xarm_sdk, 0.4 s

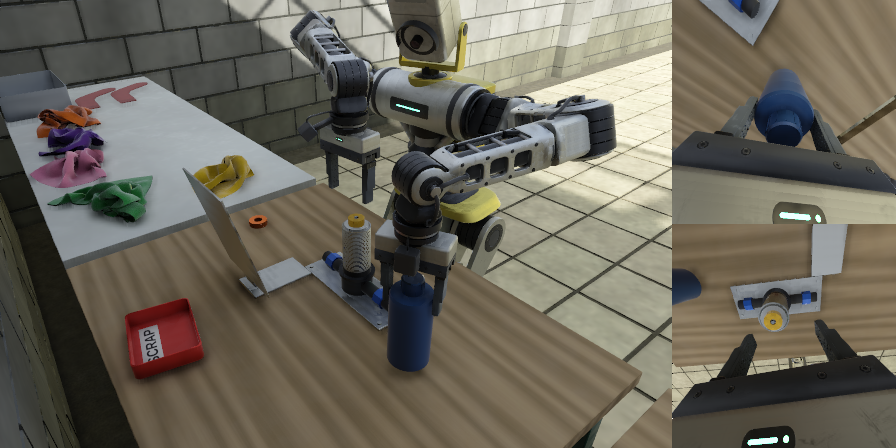R 410 124 229, 0 0 -100, 4 -100 0, 82. L 498 365 152, 0 -1 -100, -36 93 0, 71. Base. Camera 965 749 644, -55 -66 -51, -76 65 -3
right.set_servo_cartesian([410.3, 124.4, 229.2, 179.8, 0.1, 2.4])
right.set_gripper_position(634)
left.set_servo_cartesian([497.9, 364.6, 152.4, -179.8, -0.3, -158.7])
left.set_gripper_position(547)
base.move(0.0, 0.0, 0.0)

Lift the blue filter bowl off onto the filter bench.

right.set_servo_cartesian([411.8, 143.8, 184.1, 180.2, -0.2, 2.9])
left.set_servo_cartesian([499.6, 366.6, 121.0, -179.8, -0.1, -159.9])
left.set_gripper_position(469)
base.move(-0.2, -0.1, 0.0)
